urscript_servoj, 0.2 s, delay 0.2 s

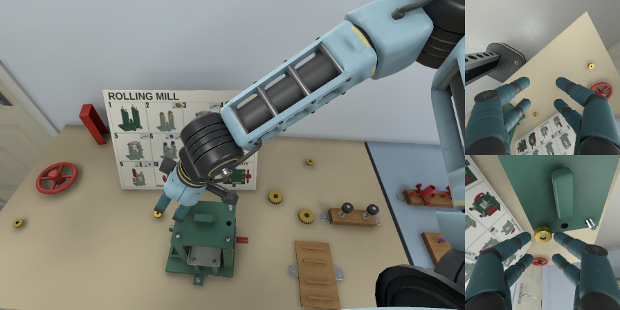R joints 120 22 -121 126 -98 41 141, 378 30 1054, 24 35 -90, -83 56 0, 30, tips 19 -23 131, 19 23 131, -19 22 131, -19 -22 131. L joints 99 98 -84 126 -82 103 58, 333 400 1130, 0 0 -100, 87 50 0, 35, tips 18 26 131, 19 -25 131, -19 -26 131, -19 26 131. Torso joints 791. Base. Camera 125 -18 1485, 60 -17 -78, -28 -96 0
servoj([2.1016, 0.3900, -2.1113, 2.1969, -1.7163, 0.7210, 2.4559]) # right
rq_move(186) # right
set_thumb([0.019, -0.023, 0.131]) # right
set_index([0.019, 0.023, 0.131]) # right
set_middle([-0.019, 0.022, 0.131]) # right
set_ring([-0.019, -0.022, 0.131]) # right
servoj([1.7328, 1.7191, -1.4711, 2.1932, -1.4376, 1.7985, 1.0085]) # left
rq_move(175) # left
set_thumb([0.018, 0.026, 0.131]) # left
set_index([0.019, -0.025, 0.131]) # left
set_middle([-0.019, -0.026, 0.131]) # left
set_ring([-0.019, 0.026, 0.131]) # left
set_torso([0.791])
set_base([0.000, 0.000, 0.0000])

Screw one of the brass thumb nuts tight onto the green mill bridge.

servoj([1.8053, 0.4863, -1.8727, 1.9044, -1.1006, 0.9884, 0.7574]) # right
set_index([0.019, 0.023, 0.132]) # right
set_middle([-0.019, 0.023, 0.131]) # right
set_ring([-0.019, -0.023, 0.131]) # right
servoj([1.7322, 1.7204, -1.4718, 2.1910, -1.4386, 1.7977, 1.0051]) # left
rq_move(174) # left
set_thumb([0.019, 0.026, 0.131]) # left
set_index([0.019, -0.026, 0.131]) # left
set_middle([-0.019, -0.027, 0.131]) # left
set_ring([-0.019, 0.027, 0.131]) # left
set_base([0.000, 0.000, 0.0002])
